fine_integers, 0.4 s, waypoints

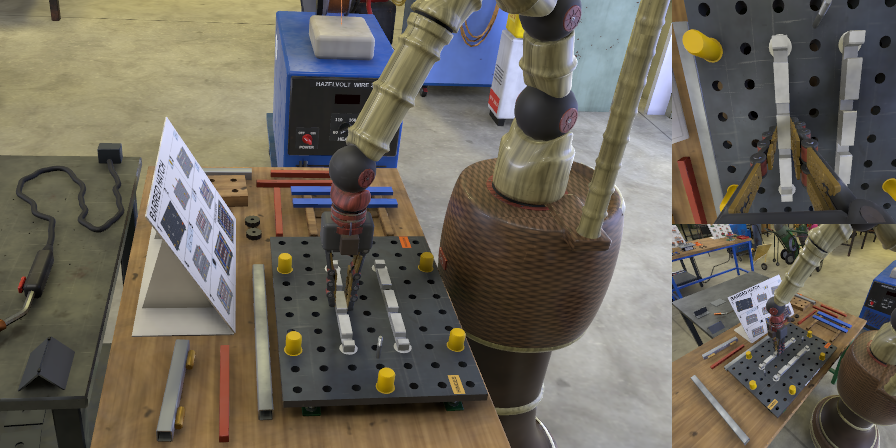R 480 252 70, 0 -1 -100, -100 1 0, 19. Base. Camera 695 1383 933, -14 -84 -52, -99 12 7
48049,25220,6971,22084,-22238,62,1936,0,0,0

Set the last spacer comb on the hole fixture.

48033,25190,6778,22076,-22225,69,3154,-6,0,-2
